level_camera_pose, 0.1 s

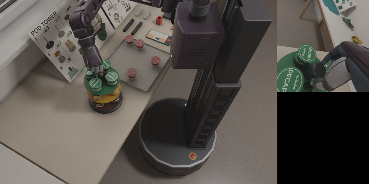R -158 774 620, 1 100 1, 39 0 -92, 23, tips 14 15 105, 12 62 105, 6 38 59, -8 35 52, -18 34 47. Base. Camera 999, 0 83 55, 100 0 0
R461694405501600501539500408023t500500500i500500500m500500500r500500500l500500500 B500500500

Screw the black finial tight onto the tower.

R460694405501600501539500408021t485503500i514497500r500500499
